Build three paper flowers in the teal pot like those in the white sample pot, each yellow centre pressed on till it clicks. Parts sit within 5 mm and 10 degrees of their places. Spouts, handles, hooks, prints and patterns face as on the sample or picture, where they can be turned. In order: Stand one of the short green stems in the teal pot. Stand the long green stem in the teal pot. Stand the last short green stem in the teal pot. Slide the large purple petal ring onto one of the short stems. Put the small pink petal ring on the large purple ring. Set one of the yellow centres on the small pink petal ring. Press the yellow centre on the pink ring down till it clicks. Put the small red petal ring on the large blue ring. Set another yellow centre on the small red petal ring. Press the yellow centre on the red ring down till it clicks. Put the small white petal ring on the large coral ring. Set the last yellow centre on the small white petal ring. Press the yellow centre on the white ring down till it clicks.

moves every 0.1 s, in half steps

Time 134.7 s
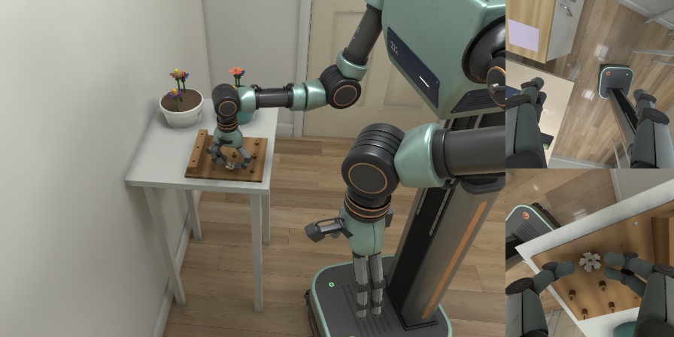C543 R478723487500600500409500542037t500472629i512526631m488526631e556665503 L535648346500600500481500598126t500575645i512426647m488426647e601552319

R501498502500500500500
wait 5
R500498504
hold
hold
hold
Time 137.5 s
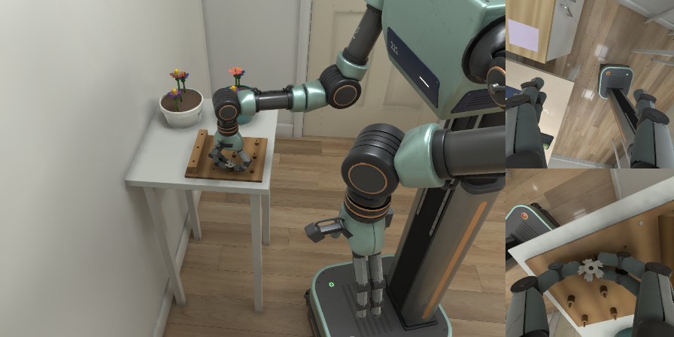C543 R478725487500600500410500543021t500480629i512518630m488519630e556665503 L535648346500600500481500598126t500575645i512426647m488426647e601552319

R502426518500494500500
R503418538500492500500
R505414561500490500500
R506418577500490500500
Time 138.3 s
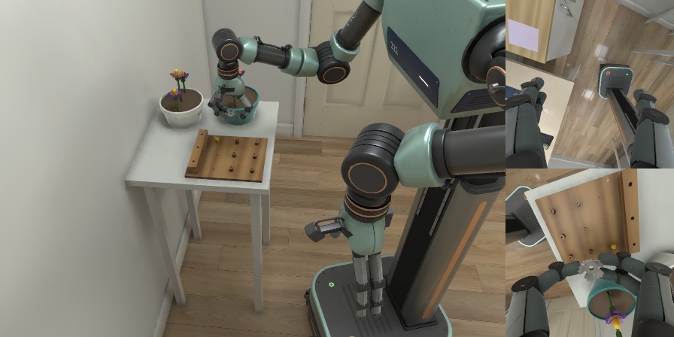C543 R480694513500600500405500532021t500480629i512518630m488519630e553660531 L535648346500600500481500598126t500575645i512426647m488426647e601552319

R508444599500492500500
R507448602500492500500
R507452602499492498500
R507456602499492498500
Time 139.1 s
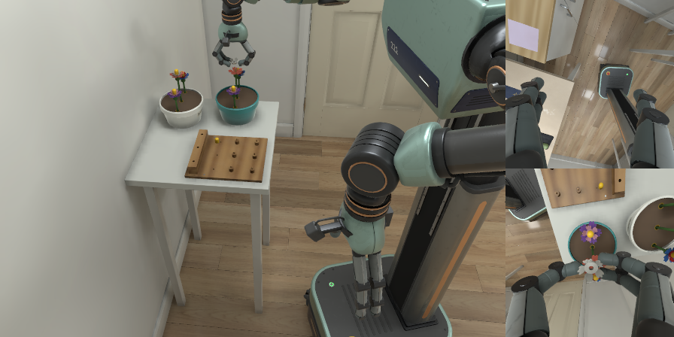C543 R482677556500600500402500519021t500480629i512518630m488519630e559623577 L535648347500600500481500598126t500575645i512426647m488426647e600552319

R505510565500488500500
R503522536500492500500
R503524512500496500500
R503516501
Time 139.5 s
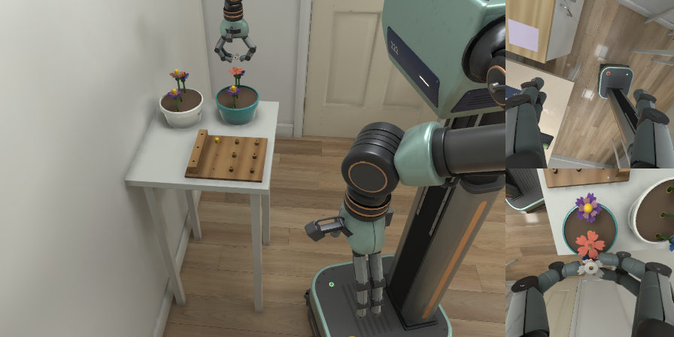C543 R482680565501600500401501513021t500480629i512518630m488519630e560618579 L535648347500600500481500598126t500575645i512426647m488426647e600552319

hold
hold
hold
hold
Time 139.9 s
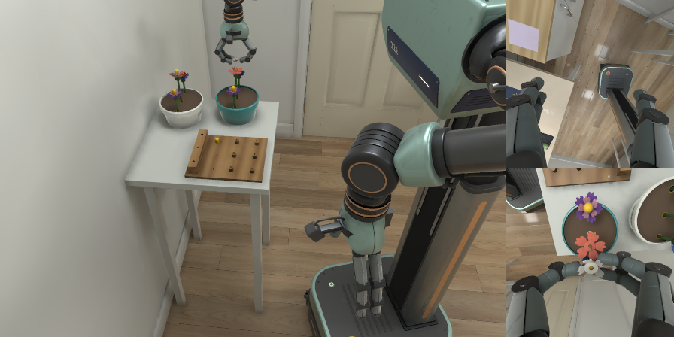C543 R482681565500600500401500513021t500480629i512518630m488519630e561619579 L535648346500600500481500598126t500575645i512426647m488426647e600552319

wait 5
R503496498
hold
hold
hold
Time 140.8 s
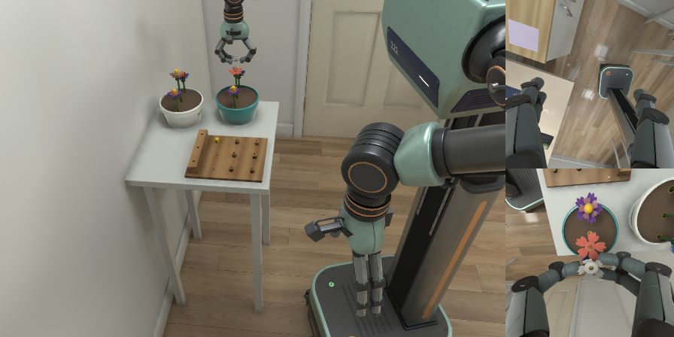C543 R482681565501600500401501513021t500480629i512518630m488519630e561619579 L535648346500600500481500598126t500575645i512426647m488426647e600552319

R503506489499500503500
R501514478499500506500
R501516478499502506500
R500514486
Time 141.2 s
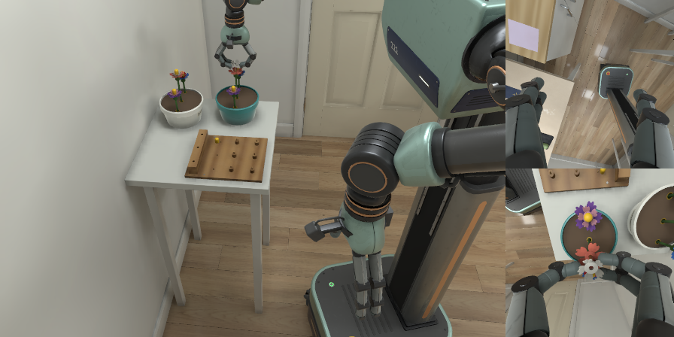C543 R482684561498600499401498513021t500480629i512518630m488519630e561621579 L535648346500600500481500598126t500575645i512426647m488426647e600552319

R503510493
hold
hold
hold
R502502499
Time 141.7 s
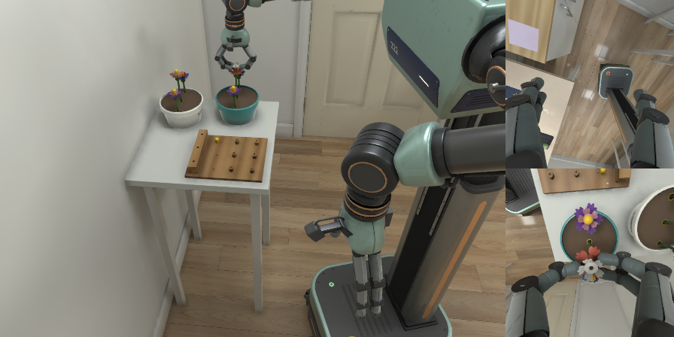C543 R482685561498600499401498514021t500480629i512518630m488519630e561623578 L535648347500600500481500598126t500575645i512426647m488426647e600552319

R502506499
R502508499
Rt500496500i500505500m500504500
Rt500492500i500509500m500508500
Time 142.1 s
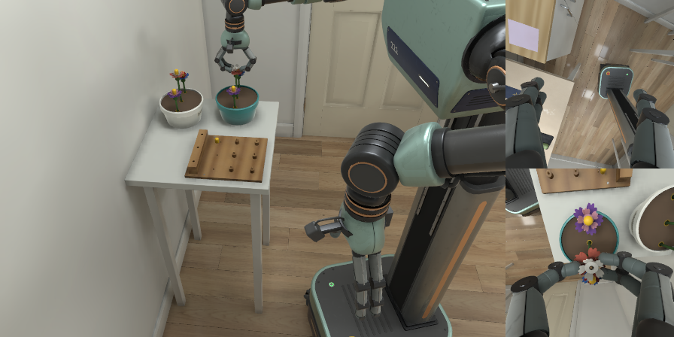C543 R482687561498600499401498514025t500478629i512521630m488520630e561624577 L535648346500600500481500598126t500575645i512426647m488426647e600552319

hold
Rt500495500
hold
hold
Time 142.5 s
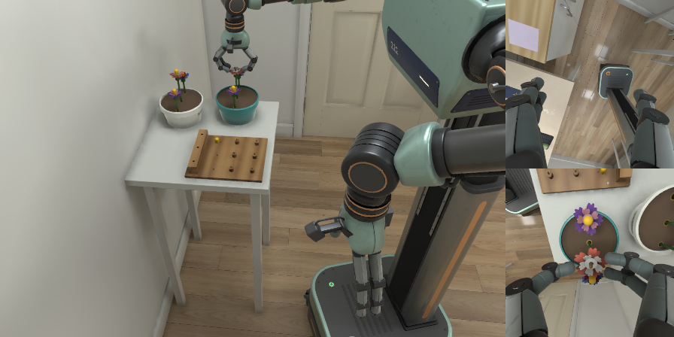C543 R482687561498600499401498514038t500472629i512527630m488526630e561624577 L535648346500600500481500598126t500575645i512426647m488426647e600552319

hold
hold
hold
R503482501
R502468499500502500500t500506500i500496500m500496500
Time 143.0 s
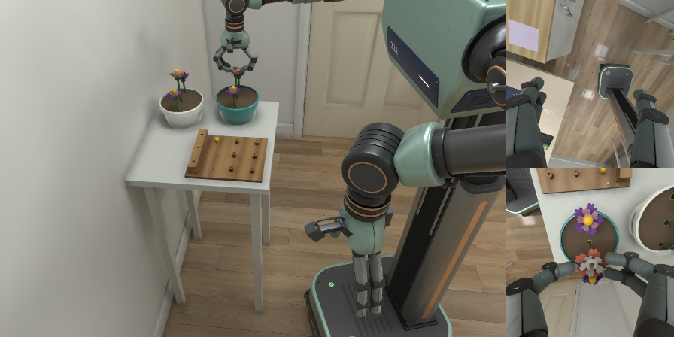C543 R482685561498600499401498514038t500472629i512527630m488527630e561623577 L535648346500600500481500598126t500575645i512426647m488426647e600552319

R496468490500520500500t500507500
R488478481499542498500i500496500m500495500
R475496464501554497500i500496500m500495500
R463516445501556497500i500496500m500496500
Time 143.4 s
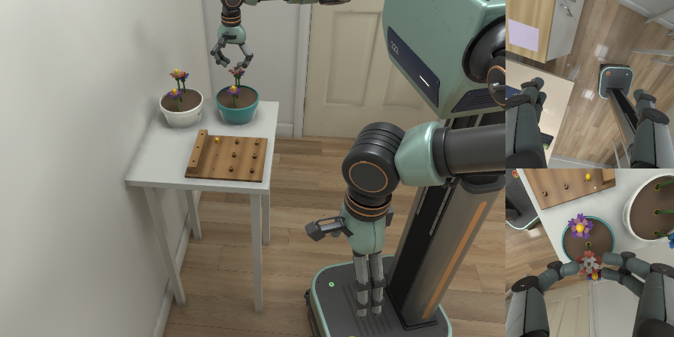C543 R479681557498600500407499538027t500478630i512523630m488522630e558629573 L536648347500600500481500598126t500575645i512426647m488426647e600552319

R458532425501558497500t500501500i500496501m500496501
R458542418501556497500t500502500i500496501
R464552416502552499500t500503498i500497499m500497499
R471562416501550502500t500501500i500498500m500499500
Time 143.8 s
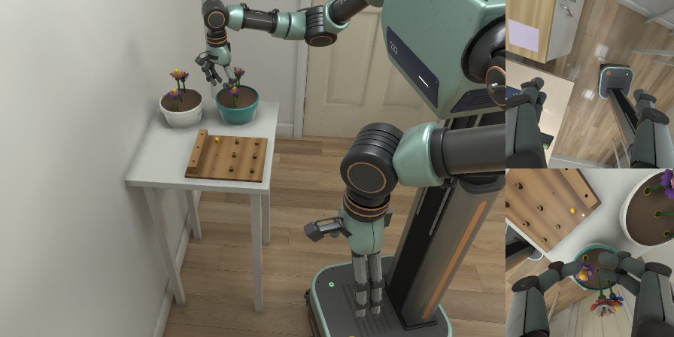C543 R470690540501600500431501572021t500480629i512519631m488518631e547648550 L535648346500600500481500598126t500575645i512426647m488426647e600552319

R478568424501548502500t500504498i500495498m500495498
R483576431501548502500t500499500i500500501m500501500
R487584442500548500500t500500501
R494582457500546500500i500502501
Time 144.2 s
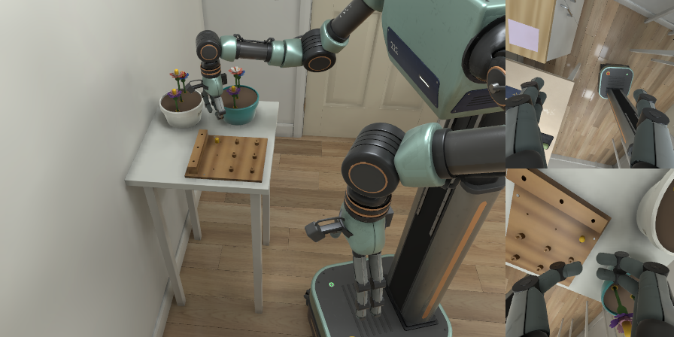C543 R465707525501600500460500592018t500481629i512517631m488517630e544656533 L535648346500600500481500598126t500575645i512426647m488426647e601552319

R497572473501538502500
R500560486499528503500
R502542496499516503500
R503530501500508500500
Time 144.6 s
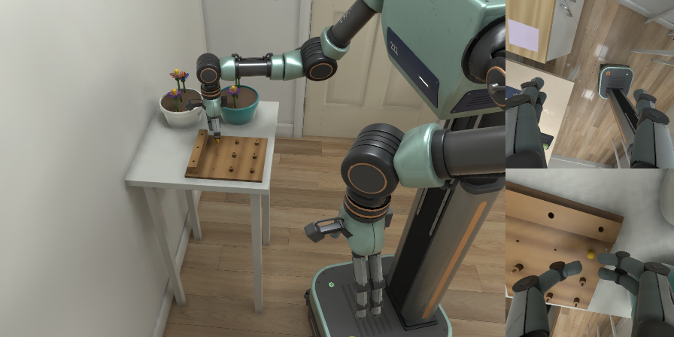C543 R465720521500600500481500598020t500481630i512518631m488518630e544658527 L535648346500600500481500598126t500575645i512426647m488426647e601552319

R501514502
hold
hold
hold
R504498502
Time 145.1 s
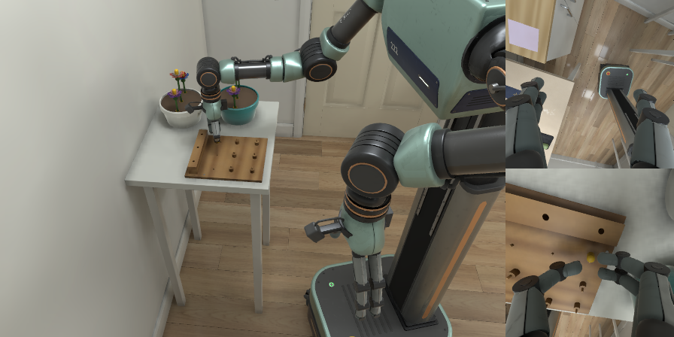C543 R465722521501600500482500598020t500481630i512518631m488518630e544658526 L535648346500600500481500598126t500575645i512426647m488426647e601552319

hold
hold
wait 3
R501500502
hold
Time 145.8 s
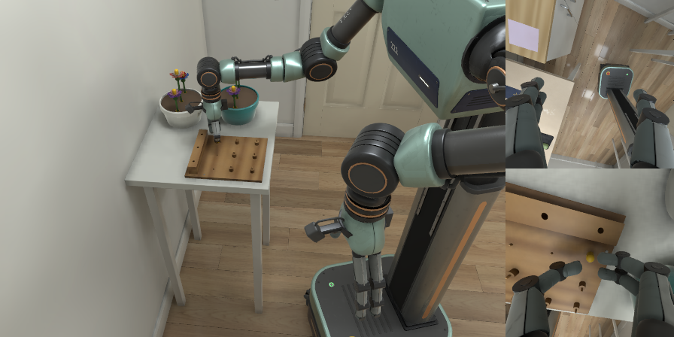C543 R465722521501600500482500598020t500481630i512518631m488518630e544658526 L535648346500600500481500598126t500575645i512426647m488426647e601552319

R501498502
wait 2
R502514499
R503528498t500505500i500495500m500496501
R503532498t500506500
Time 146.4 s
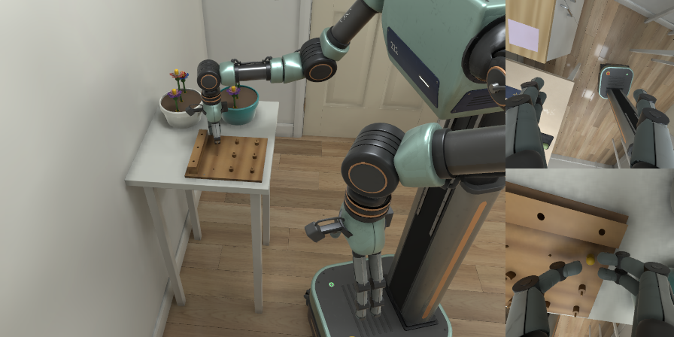C543 R465725521501600500482500598018t500482630i512517631m488518630e544658525 L535648346500600500481500598126t500575645i512426647m488426647e601552319

R503524501i500495500m500495500
R501512502t500504500i500495500m500494500
Rt500503500i500495500m500494500
Rt500503500i500495500m500495500
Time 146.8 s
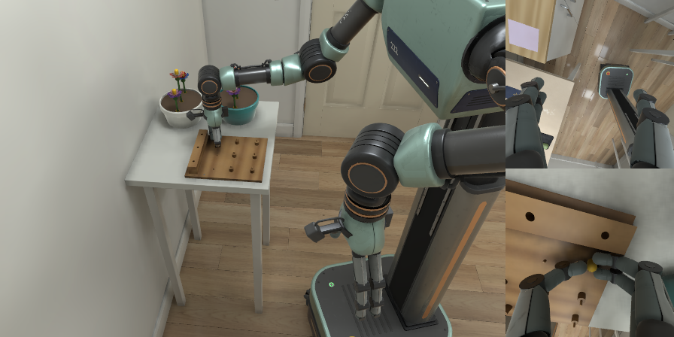C543 R465729521501600500482500598006t500488630i512511631m488511631e543658524 L535648346500600500481500598126t500575645i512426647m488426647e601552319

R503498501t500499500i500495500m500499500
Rt500498499i500494499
Rt500502498i500499499m500497498
Ri500501499
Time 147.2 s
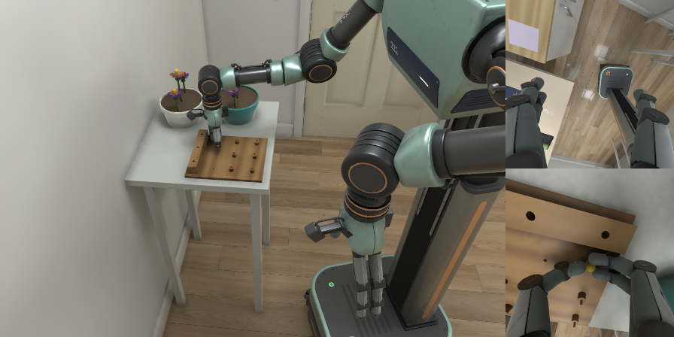C543 R465729521501600500482500598005t500487630i512507631m488510631e543658524 L535648346500600500481500598126t500575645i512426647m488426647e601552319

Ri500500499
Ri500499499
Ri500498499
R501496502
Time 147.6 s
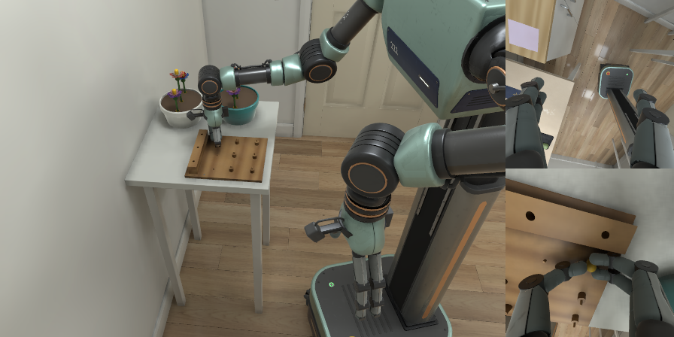C543 R465729521501600500482500598003t500488629i512508630m488510631e543658524 L535648346500600500481500598126t500575645i512426647m488426647e601552319

R501484502
R501468502
R503450501500494500500
R504434502500488500500
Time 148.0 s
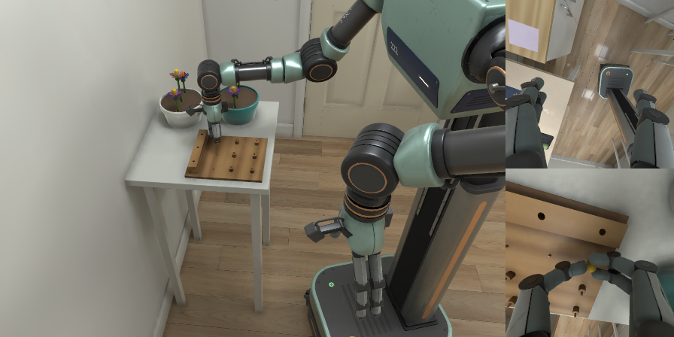C543 R465723521500600500480500598003t500488629i512508630m488510631e544658526 L535648346500600500481500598126t500575645i512426647m488426647e601552319

R507420515500476500500
R511412526500464500500
R517408539500458500500
R521408553499456498500
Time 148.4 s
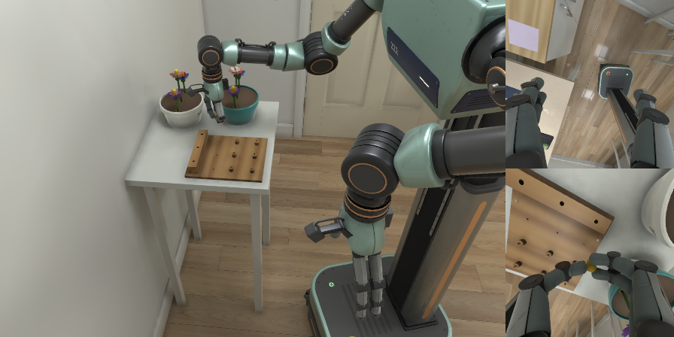C543 R467705526500600501458499591003t500488629i512508630m488510631e546656534 L535648346500600500481500598126t500575645i512426647m488426647e601552319

R525416562499458498500
R529422569500458500500
R532426577500456500500
R533434579499458498500
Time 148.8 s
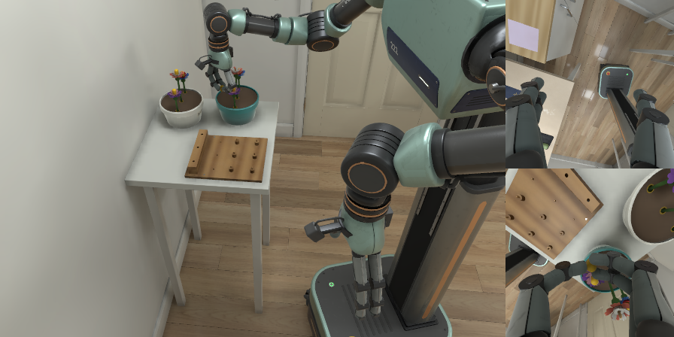C543 R472688540500600501432499573003t500488629i512508630m488510631e549647553 L535648346500600500481500598126t500575645i512426647m488426647e601552319

R534438585499454498500
R535448586499452498500
R534460580500448500500
R530472571500446500500
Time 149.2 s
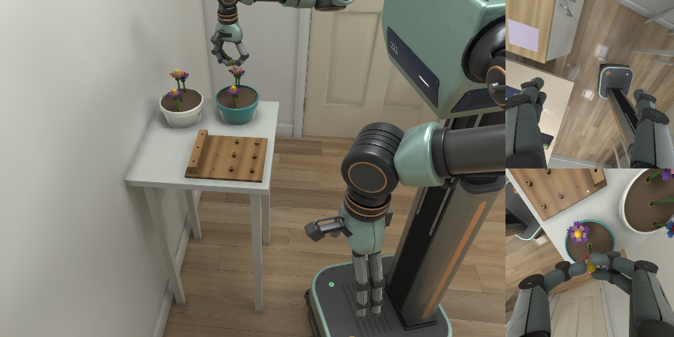C543 R479677558500600501410500544003t500488629i512508630m488510631e557626574 L535648347500600500481500598126t500575645i512426647m488426647e601552319

R523488552500448500500
R515504531500456500500
R508514514500472500500
R503518505500486500500
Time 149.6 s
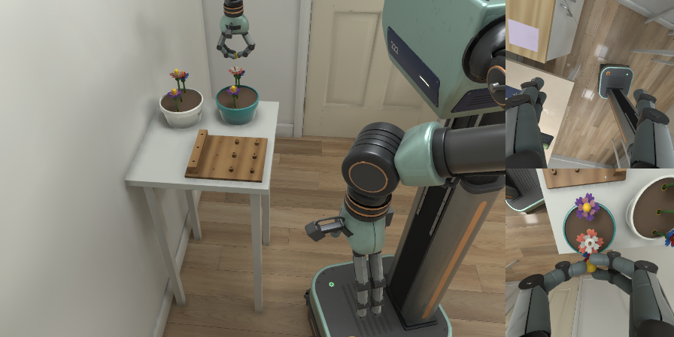C543 R482677566500600501401500514003t500488629i512508630m488510631e560614581 L536648346500600500481500598126t500575645i512426647m488426647e600552319

R503514501
hold
hold
hold
